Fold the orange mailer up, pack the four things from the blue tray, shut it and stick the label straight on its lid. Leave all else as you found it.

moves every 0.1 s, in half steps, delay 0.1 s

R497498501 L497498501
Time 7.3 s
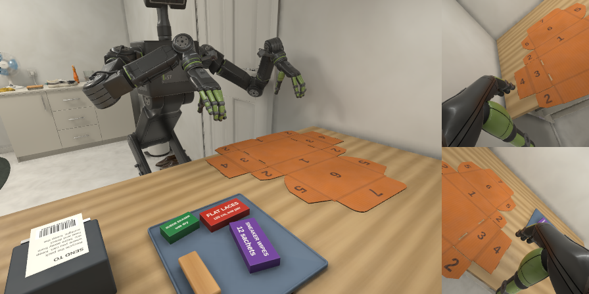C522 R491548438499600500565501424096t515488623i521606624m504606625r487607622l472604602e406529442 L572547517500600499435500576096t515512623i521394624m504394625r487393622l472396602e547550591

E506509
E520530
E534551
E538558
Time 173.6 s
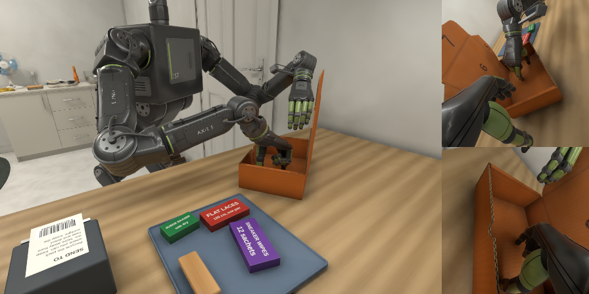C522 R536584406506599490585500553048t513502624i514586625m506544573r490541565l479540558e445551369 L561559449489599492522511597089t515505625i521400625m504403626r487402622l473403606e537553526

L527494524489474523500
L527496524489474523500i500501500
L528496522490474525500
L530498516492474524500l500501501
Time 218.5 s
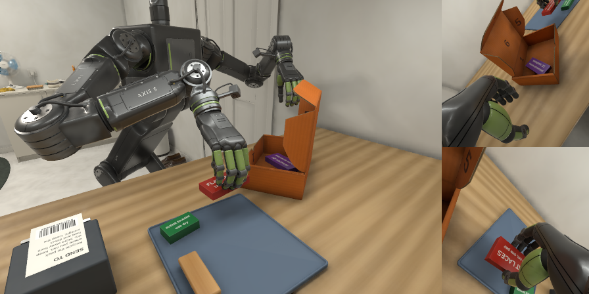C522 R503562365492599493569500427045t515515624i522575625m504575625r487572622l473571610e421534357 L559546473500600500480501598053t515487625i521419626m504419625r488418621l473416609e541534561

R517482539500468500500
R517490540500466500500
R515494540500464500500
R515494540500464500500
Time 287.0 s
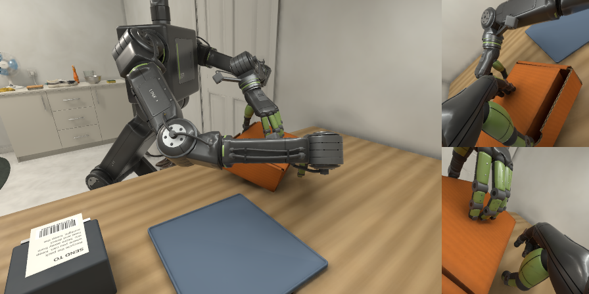C522 R556576403501587549536454581033t515514624i515580625m506543574r490541566l478539560e478548374 L527562419498600505446495584094t516507623i521399625m504397625r487396622l472398603e538526510

R497474488500502500500t500512500i500488500 L490518511514504507500
R496450472500506498500i500488500 L486520511512504506500e501492494
R476438458501514494500t500510500i500488500 L484524512511502502500m500508501e501492496
R454438451502520491500t499509500i500488500 L482526512510502498500
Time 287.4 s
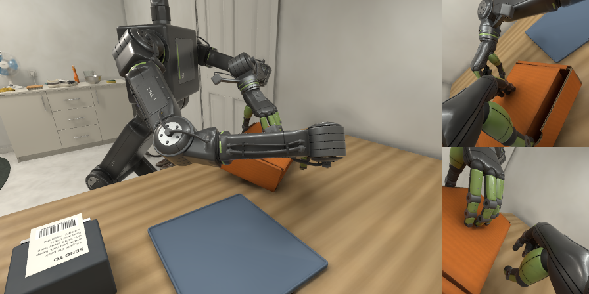C522 R555568397505587549540453579016t515525624i515568625m506543574r490541566l478539560e473546370 L526563420501600503446498584094t516507623i521399625m504397625r487396622l472398603e539525511

R440442452502524489500t500509500i501489500 L483528514508502498500
R433446460504526489500t500509500i501494500 L483528514508502498500
R423458479504526489500t500503500i500496500 L484528512507502496500
R418470499502526489500t500503500 L484526512507502496500
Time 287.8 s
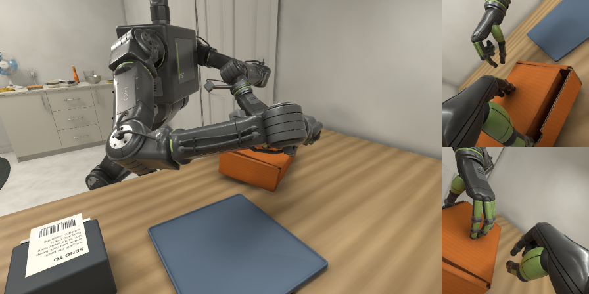C522 R540557389522585548550448569001t515535624i516558626m506543574r490541566l478539560e449545362 L524565421510599498446507584094t516507623i521399625m504397625r487396622l472398603e539527513

R415480514502524489500t500503499i500494499m500500499e376508506 L486526511508502498500i503512503m500507501
R414486520502522491500t500502500i500499500m500501500e387530534 L488524509508502500500
R415492530502522491500i500501500m500500501e389540554 L490520509508502500500
R416496544504526491500m500500501e385538570 L492518508508500500500
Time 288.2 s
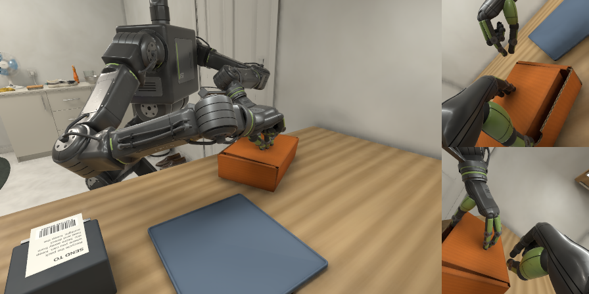C522 R522553393537582544557443559000t515537624i516556626m506544574r490541566l478539560e423550367 L523567422517598494447514583094t516507623i521399626m504397625r487396622l472398603e538529513

R428502560504526491500e394532582 L493516506
R445508574502526491500 Lm500506501
R463512572500522492500
R477516559501514494500
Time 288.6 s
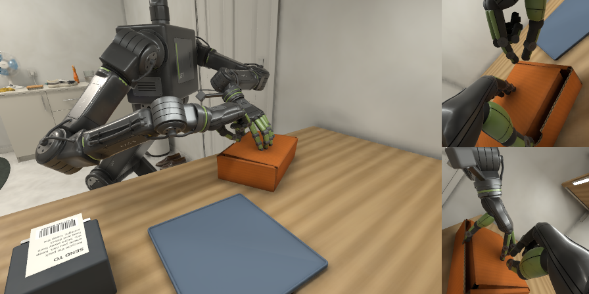C522 R510554408551578537563437545000t515537624i516557626m506544575r490541566l478539560e402556386 L522568422519598494446516583094t516507623i521399626m504397625r487396622l472398603e538530513

R489524540501508496500 Lm500505501
R499530521
R502524508
R503512503
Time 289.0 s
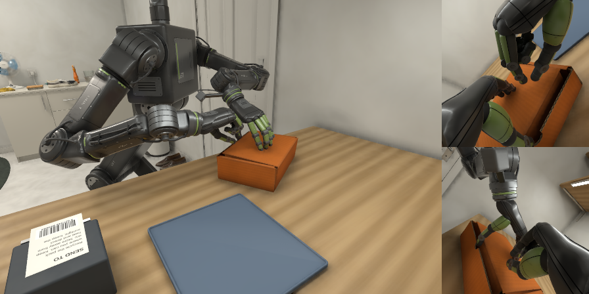C522 R509559413554576536563435543000t515537624i516557626m506544575r490541566l478539560e398558394 L522568422519598494446516583094t516507623i521399626m504397625r487396622l472398603e538530513

Li502512502
hold
Lm500504501
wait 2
R502500500
hold
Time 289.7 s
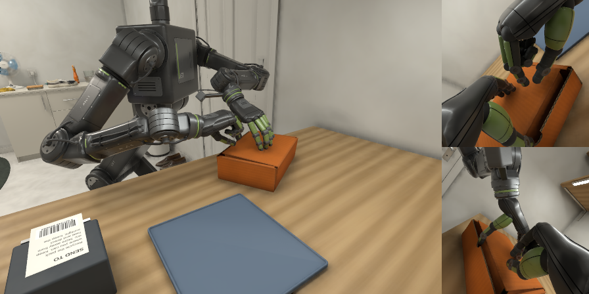C522 R509560413554576536563436543000t515537624i516557626m506544575r490541566l478539560e398558394 L522568422519598494446516583094t516507623i521399625m504397625r487396622l472398603e538530513

R502498500 Lm501503501
hold
hold
hold
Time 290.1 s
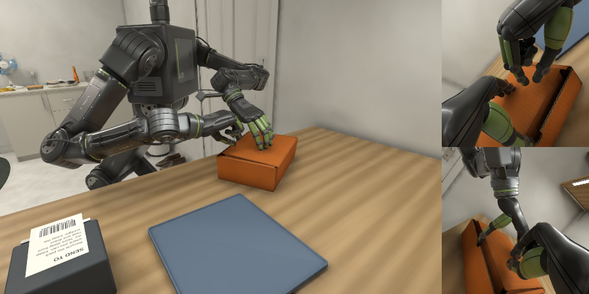C522 R509560413554576536563436543000t515537624i516557626m506544575r490541566l478539560e399558394 L522568422519598494446515583094t516507624i521399625m504397625r487396622l472398603e538530513

hold
Lm501502501
hold
Lt496498501
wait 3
Lm501502501
Lt497499500i501512503
R502500501 Lt497499499m501502500
R502508501
R502516501
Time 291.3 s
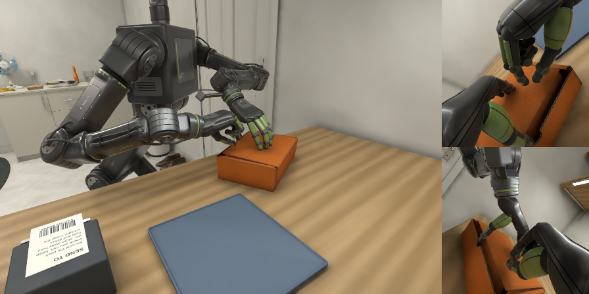C522 R509561413554576536563435543000t515537624i516557626m506544575r490541566l478539560e399559394 L522568422519598494446515583094t515506623i521399626m504397625r487396622l472398603e538530513

R500520502 Lt497500500
R500518500 Lm501501501
R500516500 L497512505510502506500
R502512501 Li502511502
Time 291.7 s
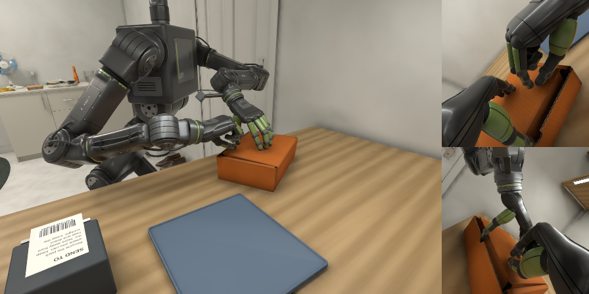C522 R509564413554576536563435543000t516542623i516557626m506544575r490541566l478539560e398559396 L522568422519598493447516583093t516506623i521399626m504396625r487396622l472398603e538530513

Rt499494502
R502508501t499491503
Rt499490503
R502510501t499488503
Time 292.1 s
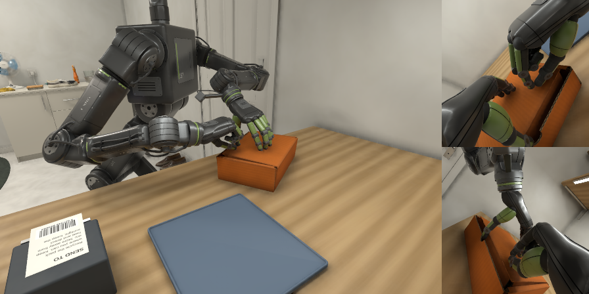C522 R509564413554576536563435542000t516544622i516557626m506544575r490541566l478539560e398559396 L522568422519598493447516583094t515506623i521399625m504396625r487396622l472398603e538530513

Rt499487503 Li502512502
Rt499485504 Lm501501500
R505508503499500502500t499483504
Rt499482504
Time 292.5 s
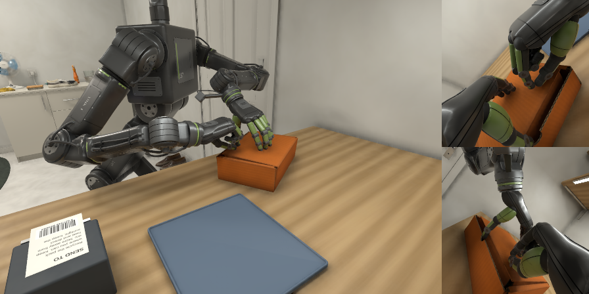C522 R509564413554576536563435543000t516543622i516557626m506544575r490541566l478539560e398559396 L522568422519598493447516583094t515506623i521399625m504396625r487396622l472398603e538530513

Rt499481504 Li501513503
R502510501t499480505
R502512501t499479505
Rt499478505
Rt499477504 Li502512503
Rt499476504 Lm501501501
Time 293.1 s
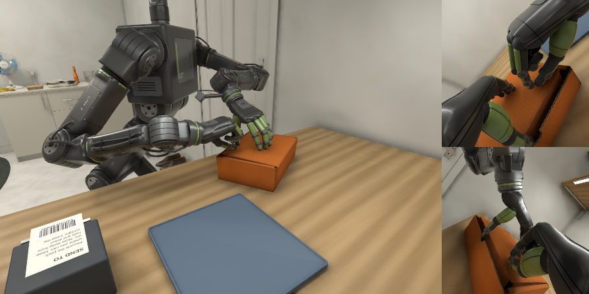C522 R509564413554576536563435543000t515542623i516557626m506544575r490541566l478539560e398559396 L522568422519598493447516583093t515506623i521399626m504396625r487396622l472398603e538530513

R504512501t499475504
Rt499474504
R502512500t499473504
Rt498473504 Li502511502
R502512500t498472504
Rt498471504 Li502510502
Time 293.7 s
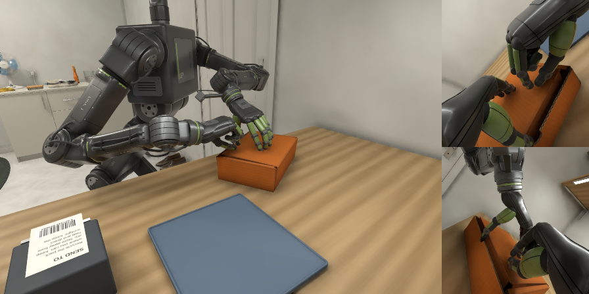C522 R509564413554576536563435543000t515541623i516557626m506544575r490541566l478539560e398559396 L522568422519598493447516583093t516506623i521399626m504396625r487396622l472398603e538530513

L500508502
Rt498470504 L500504502
L500500502i502511502
R502512500t498470503 L500494502i501512502
Rt498470503 L500490502
R500512500t498470503 L500486502m500502500
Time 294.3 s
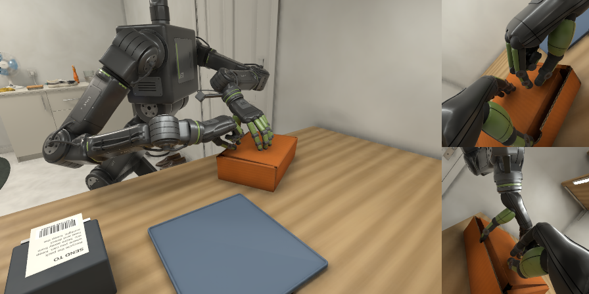C522 R509563413554576536563435542000t515539624i516557626m506544575r490541566l478539560e398559396 L522568422519598494447515583093t516505624i522399625m505396626r487396622l472398603e538530513

R500512500t498470503 L500484502t496501499i501512503
R500512502 L501482504
L501480506i500511502
R502512501 L501478506m499500500
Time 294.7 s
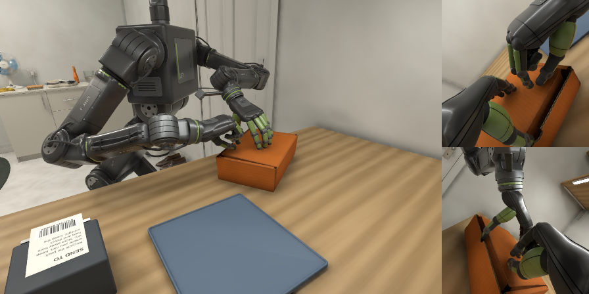C522 R509563413554576536563435542000t515538624i516557626m506544575r490541566l478539560e398559396 L521566422518598495447514584090t517504624i523401626m505397625r487396622l472398603e538529513

R502512501 L501478506i499509501m499499500
R502512501 L501478506
R502512501 L501478506i498507501m500499500
L503478503
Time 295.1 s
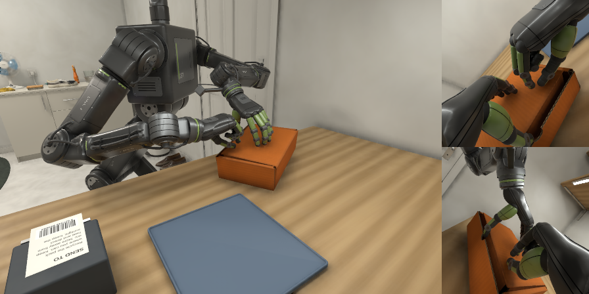C522 R509562413554576536563435542000t516538624i516557626m506544575r490541566l478539560e398559395 L521564423517598496447513584085t517502624i522407627m504397625r487396622l472398603e539527513

R502512501 L503478503i499505501
R502512500 L501480504i499503501
R502512500t496471503 Li499501501
R502512501t495471503 Li500498500
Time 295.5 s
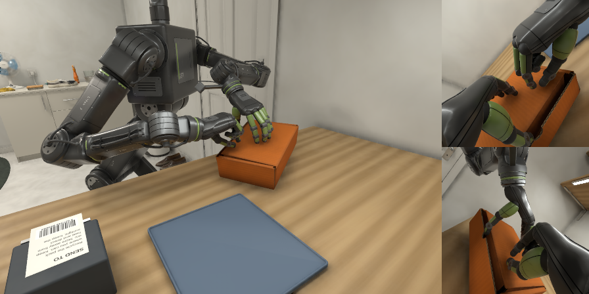C522 R509561413554576536563435542000t517538624i516557626m506544575r490541566l478539560e398559395 L521562424517598497447512584082t518500624i520410628m504396625r487396622l472398603e539527513

R502512501 Li500496499
R502510500t495472503 Li500494498
Rt495472503 Lt494506499i500491498
Rt494473503 Li500489497
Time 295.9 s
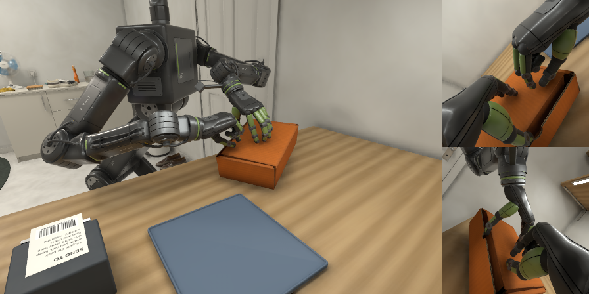C522 R509561413554576536563435542000t516536624i516557626m506544575r490541566l478539560e398559395 L521562424517599497447512584082t518500624i520409628m504396625r487396622l472398603e539527513

Li501488497
R500512500t494475502
R502512500t494475502 L504490501
hold
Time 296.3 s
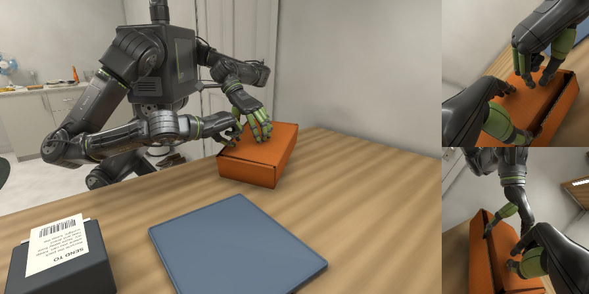C522 R509561413554576536563435542000t515536624i516557626m506544575r490541566l478539560e398559395 L521562424517599497447512584087t518499625i521397625m504396625r487396622l472398603e539526512

Rt495476502
Rt495477502 Lt494507498
hold
Rt495478503
L502494501e503488497
Rt494479503 L502498501500500498500
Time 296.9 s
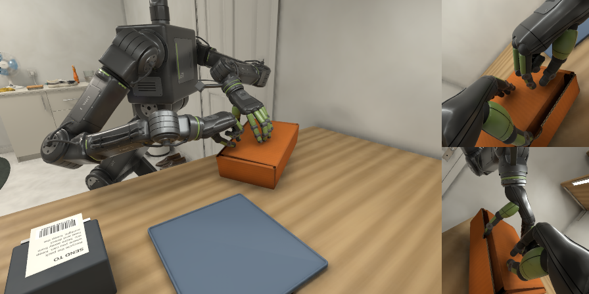C522 R509561413554576536563435542000t515536624i516557626m506544575r490541566l478539560e398559395 L521562424517599497447511584089t517500624i521396625m504396625r487396622l472398603e539526512

L502502501499500494500
L500506500498502492500t496505499
Rt496481502 L500508498496502493500
Rt497482502 L498510499497500495500
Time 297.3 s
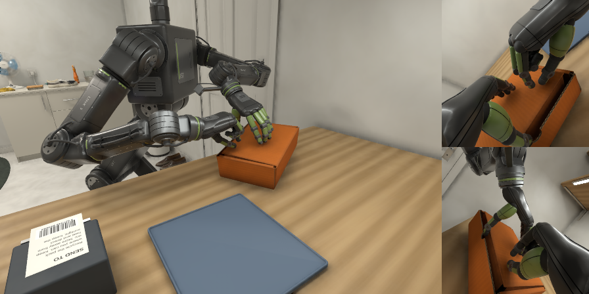C522 R509561413554576536563435543001t513535625i516557626m506544575r490541566l478539560e398559395 L521564424522598495448516584093t513504624i521396625m504396625r487396622l472398603e539527512

Rt498483502 L498510499497500495500t500501500
R500510498t499485502 L500510498496500493500
L500508500499500494500t500501500
R500508502t500487501 L500506500499500496500
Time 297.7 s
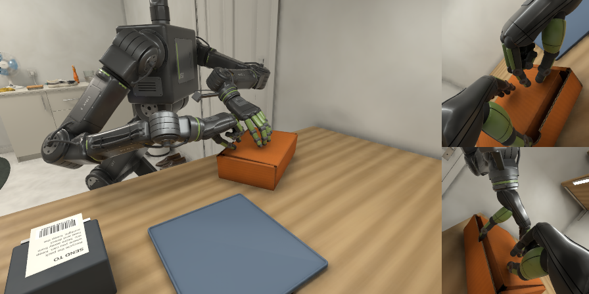C522 R510562413554576536563435543003t513533625i516557626m506544575r490541566l478539560e398559395 L521567423526596492448521583095t514506623i521396625m504396625r487396622l472398603e538529512

R500508502t501488501 Lt500500499
R500510500t501489501 Lt500499500
Rt502490502
Rt502490502
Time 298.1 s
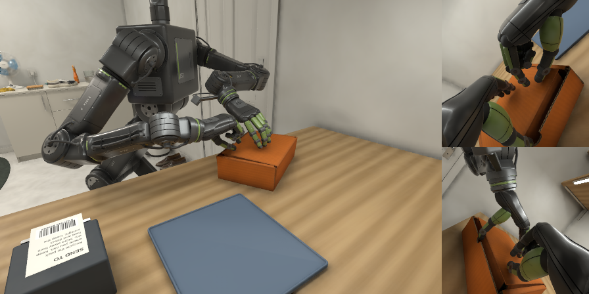C522 R510563413554576536563435543002t513534624i516557626m506544575r490541566l478539560e398559395 L521567423528596492449522583096t514508623i521396625m504396625r487396622l472398603e538529512

R500508502t502490502
R500510502t502491502 L500498502t501499500
Rt502491502
R501510504t503491503
Rt503491503
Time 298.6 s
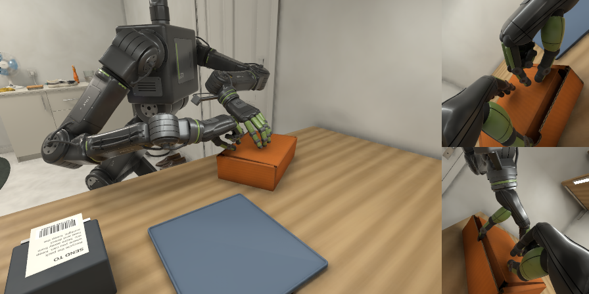C522 R509563412554577535563436543000t514537624i516557626m506544575r490541566l478539560e398559395 L521567423528596492449522583096t514508623i521396625m504396625r487396622l472398603e538529512

Rt503491503 Lt501499500
R501510506
Lt502499500
Rt503490502
Rt503489502
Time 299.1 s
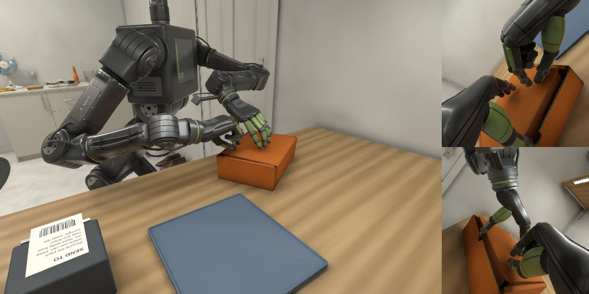C522 R509563413554577535563436543000t515539624i516557626m506544575r490541566l478539560e398559395 L521567423528596492449522583096t515507623i521396625m504396625r487396622l472398603e538529512

R502510501t503488502
hold
Rt502487503
R501510504t501486503 Lt502499500
hold
Rt501485503
Rt500485503
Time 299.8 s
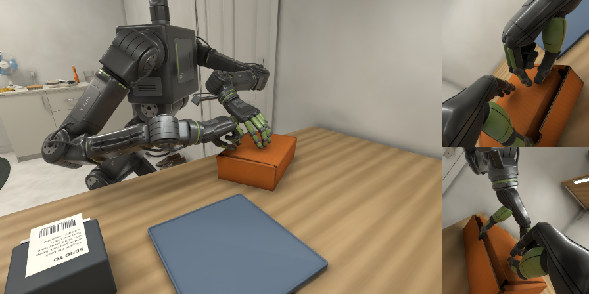C522 R509564412554576536563435543000t516540623i516557626m506544575r490541566l478539560e398559396 L521567423528596492449522583096t515507623i521396625m504396625r487396622l472398603e538529512

Rt500484504
R501510504
hold
Rt500483503 Lt503499501
Rt500482503
hold
Rt500482504
Rt500482504
Rt500481504
Rt499481503 Lt503500500
hold
Rt499480503
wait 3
Rt499480504
Rt499479504
hold
hold
Rt499479503
R502498501500500500500
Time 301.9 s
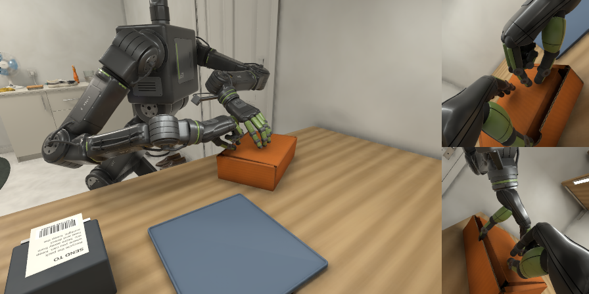C522 R509563413554576536563435543000t515539624i516557626m506544575r490541566l478539560e398559396 L521567423528596492449522583096t515507623i521396625m504396625r487396622l472398603e538529512

R500488502500500502500 Lt504500500
R499482504
R494484512500490500500 Lt502499500
R488490521501478498500t500492501 Lt501499500
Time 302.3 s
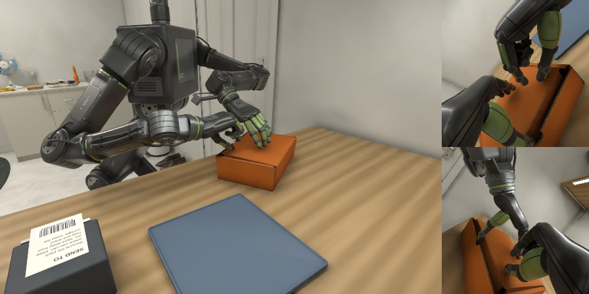C522 R509560414553576537562435544012t514524626i516557626m506544575r490541566l478539560e399558394 L521567423528596492449522583096t517508623i521396625m504396625r487396622l472398603e538529512

R485494526503470497500t501498500
R484498528503468497500t502503500
R484502528503470497500t502506499 Lt500499500
R485504526503474497500t501511499
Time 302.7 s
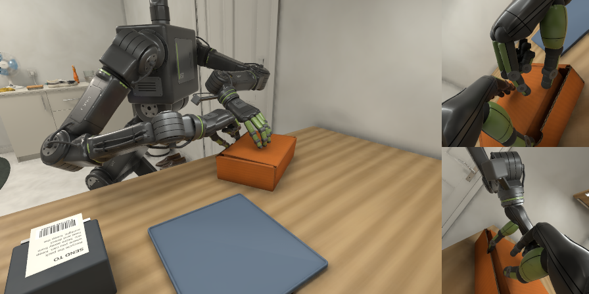C522 R505560419545574550549433555012t515524627i516557626m506544575r490541566l478539560e402558390 L521567423528596492449522583096t517508623i521396625m504396625r487396622l472398603e538529512

R490512521502484500500t500512498
R495518515 Lt499499501
R496514509t500505499
R499504504
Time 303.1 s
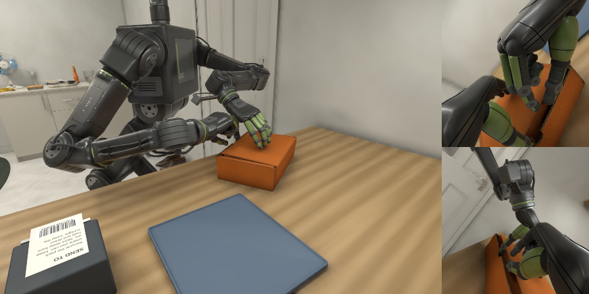C522 R503563423541573554545432558000t515535625i516557626m506544575r490541566l478539560e402559391 L521567423528596492449522583096t517507623i521396625m504396625r487396622l472398603e538529512

R500500502 Lt498499500
hold
hold
hold
hold
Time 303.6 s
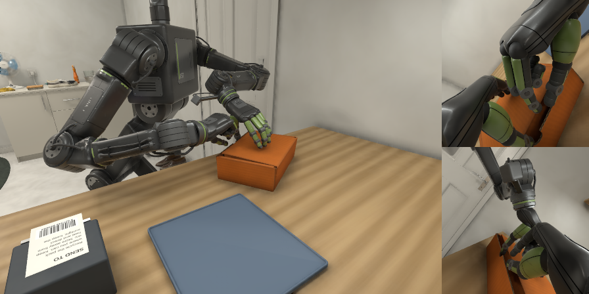C522 R503563423541573554545432558000t515536625i516557626m506544575r490541566l478539560e402559391 L521567423528596492448522583095t516506623i521396625m504396625r487396622l472398603e538529512

hold
hold
Lt498500500
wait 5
R502502501
R504510499
R504518499
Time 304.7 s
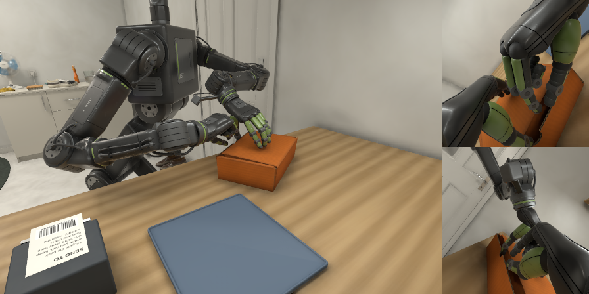C522 R503564422541573554545432558000t515536625i516557626m506544575r490541566l478539560e403560391 L521567423528596492448522583095t515506623i521396625m504396625r487396622l472398603e538529512

R502518501
R500518502
R500516502
Rt499492502
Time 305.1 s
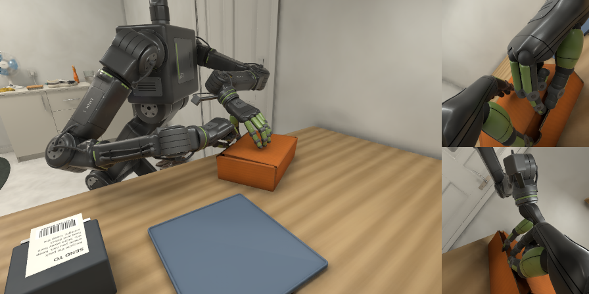C522 R503567422542573554545432558000t516544622i516557626m506544575r490541566l478539560e403560392 L521567423528596492449522583095t515506623i521396625m504396625r487396622l472398603e538529512

Rt498489503
R503508503t498487504 Lt501500500
R503510503t498485504
Rt498483505
Rt498481505
R503512503t498479505
Rt498478505
Rt498476505
Rt498474505 Lt501501500
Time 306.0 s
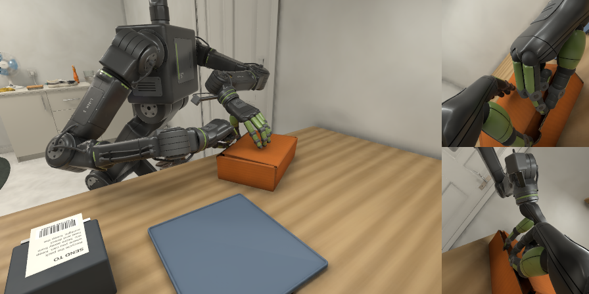C522 R503567422542573554544431557000t515544622i516558626m506544575r490541566l478539560e403560392 L521567423528596492449522583094t515506624i521396625m504396625r487396622l472398603e538529512

Rt498473505
Rt498471505
Rt498470505
R503512503t498469505 Lt502501500
Rt498467505
Rt498467505
R502512501t498466505
Rt498465504
